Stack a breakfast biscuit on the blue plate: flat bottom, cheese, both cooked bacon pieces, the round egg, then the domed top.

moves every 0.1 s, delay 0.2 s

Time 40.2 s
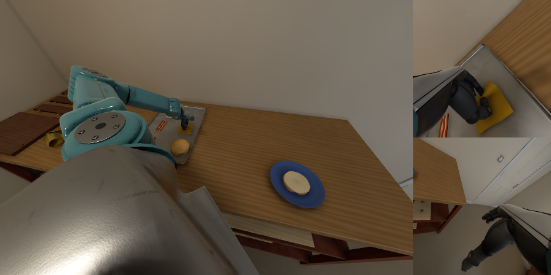C546 R628570189500600500586500551096t515488623i521606624m504606625e579554117 L473635400500600497487497401000t517469606i520452607m506456567e424545338 E559546

L500487500i501505497m500500497
L500486500t501498499m500499498
L500486500
L500491500m500499499
Lt501497499
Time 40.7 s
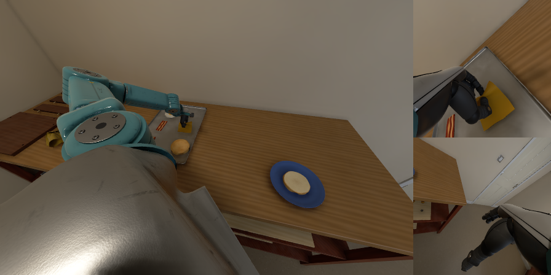C546 R628570189500600500586500551096t515488623i521606624m504606625e579554117 L473629400500600497487497401000t517468606i520451607m506456563e421544336 E559546

hold
hold
hold
L502486499
L506473496
L517468487
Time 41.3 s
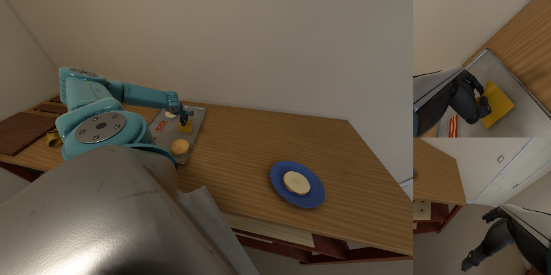C546 R628570189500600500586500551096t515488623i521606624m504606625e579554117 L473626400500600497487497401000t517467606i520451608m506455563e420544335 E559546

L529472478500501500500
L540482471500503500500
L545493467500504500500
L546499465500504500500
L547500464500505500500
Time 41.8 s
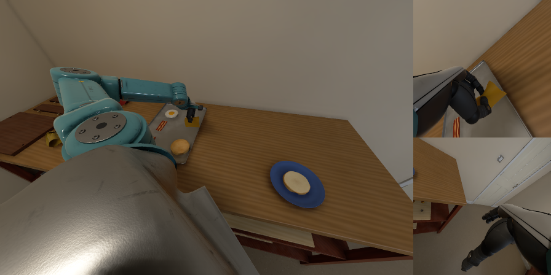C546 R628570189500600500586500551096t515488623i521606624m504606625e579554117 L488615389500600498484498401000t517467606i520451608m506455563e421543336 E559546

L547500464500505500500
L547500464500505500500
L546500464500504500500
L546500465500505500500
L546500465500505500500
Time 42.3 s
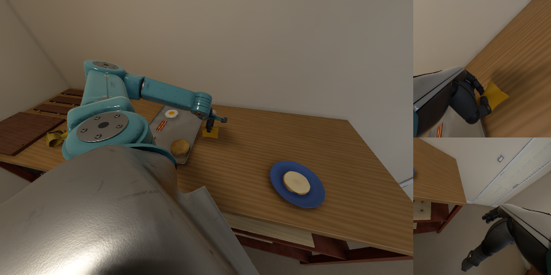C546 R628570189500600500586500551096t515488623i521606624m504606625e579554117 L512615370500600498476498403000t518467607i520451608m506455563e437543346 E559546

L547500464500505500500e552498518
L547500464500505500500e558498514
L546500465500505500500e558497510
L546501464499504500500
L546500465500504499500
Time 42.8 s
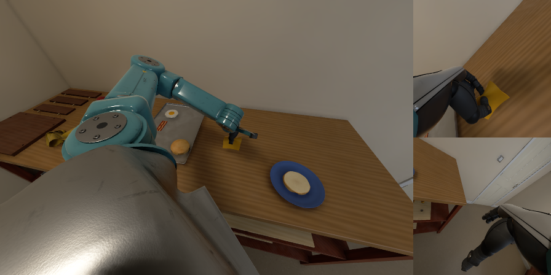C546 R628570189500600500586500551096t515488623i521606624m504606625e579554117 L536615351499600499468499405000t518467607i520450608m506455563e464542354 E559546

L547499465500505499500t500498498
L546500464500505500500e557501491
L546500464500505500500e557501486
L547500465501505499500e554503482
L546500465500505499500e551504478
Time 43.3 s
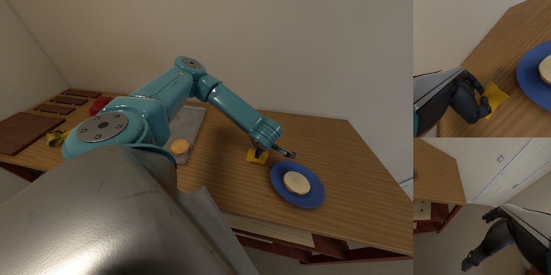C546 R628570189500600500586500551096t515488623i521606624m504606625e579553117 L560615332499600499460499408000t518467606i520450608m506455563e494543351 E559546

L546499464500504499500
L545499465500504499500
L543500467500504500500
L536500473
L526500479e525501478
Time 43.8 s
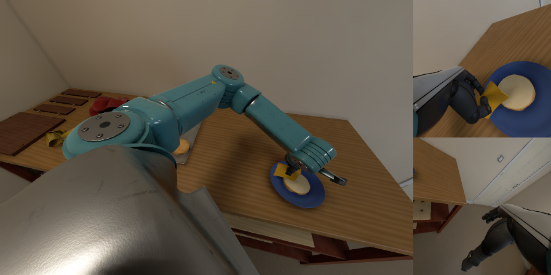C546 R628570189500600500586500551096t515488623i521606624m504606625e579554117 L584615314500600499454499411000t518467606i520450608m506455563e518546338 E559546

L514500489
hold
L500500500
hold
hold
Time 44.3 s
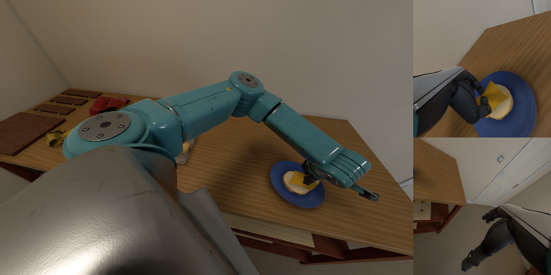C546 R628570189500600500586500551096t515488623i521606624m504606625e579554117 L591615309500600499453499412000t518467606i520450608m506455563e525546332 E559546

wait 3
L500508500
L500517501
L502519504
L504515507
L505513509
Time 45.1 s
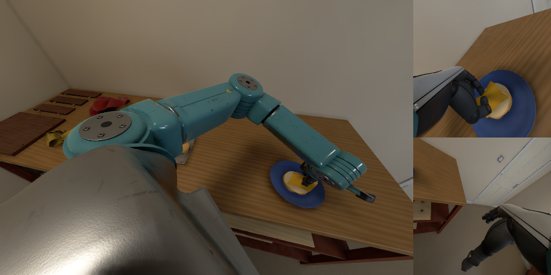C546 R628570189500600500586500551096t515488623i521606624m504606625e579554117 L591619309500600499453499412000t518467606i520450608m506455563e525549331 E559546

L505512510
L505512510
L504511508
L503507505
hold
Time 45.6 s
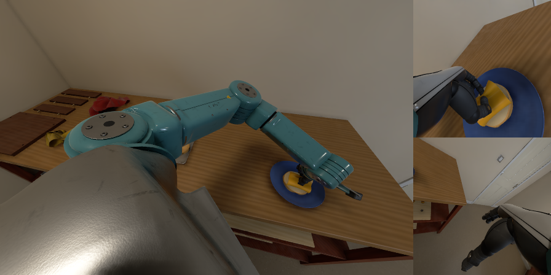C546 R628570189500600500586500551096t515488623i521606624m504606625e579554117 L594626314500600499453499412000t518467606i520450608m506455563e525553331 E559546

hold
hold
L501500502t500500499i500503497m500500501
L502500504t499506500i498492500m500501505
L503500507t499510501i498483500m500501509
L504500508t499512500i498480500m500501505
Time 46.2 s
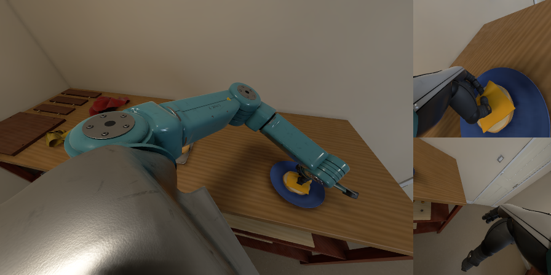C546 R628570189500600500586500551096t515488623i521606624m504606625e579554117 L594627315500600499453499412000t518468606i519450607m506455563e525553331 E559546

L504499508t499509501i498482500m500500502
L504499507t499505500m500500504
L503498505e501495500
L502496503
L500492501
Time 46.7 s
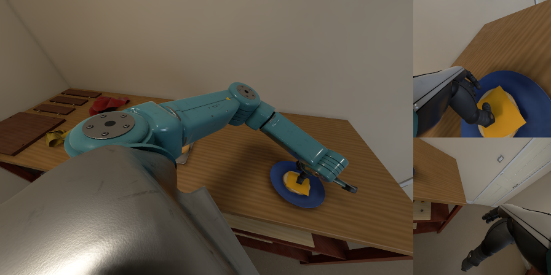C546 R628570189500600500586500551096t515488623i521606624m504606625e579554117 L596627319500600499453499412025t516481607i517425608m506457572e525553331 E559546

L500489500
L500491500
hold
hold
hold
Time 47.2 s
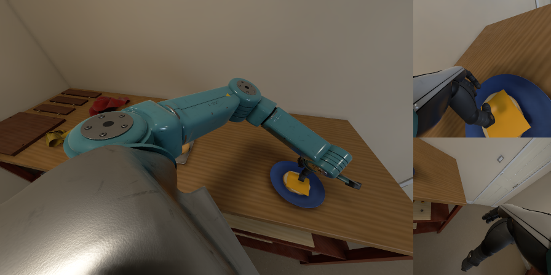C546 R628570189500600500586500551096t515488623i521606624m504606625e579554117 L597623319500600499453499412026t516482607i516424608m506456574e524551332 E559546

L488492506
L475484513
L461486521501498500500
L453495525500495500500e463491528
L450500526500490500500e463494524
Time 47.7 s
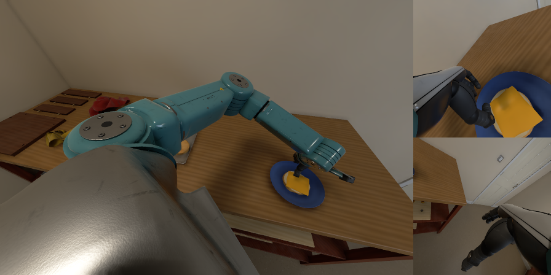C546 R628570189500600500586500551096t515488623i521606624m504606625e579554117 L588618324500600500454500411026t516482607i516424608m506456574e517548339 E559546

L450501526500484500500e466497519
L449502526500481501500
L449501527500480501500
L449501527500480501500
L449501526500480501500
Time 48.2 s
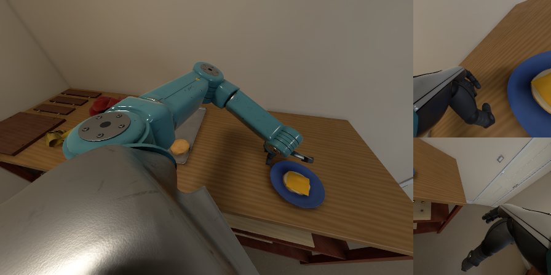C546 R628570189500600500586500551096t515488623i521606624m504606625e579554117 L561619338501600500479500402026t516482607i516424608m506456574e497546350 E559546

L450501526500481501500e461498509
L450501526500481501500e460496507
L449501527500480501500e459496505
L449501526500480500500e459497502
L450501526500481500500
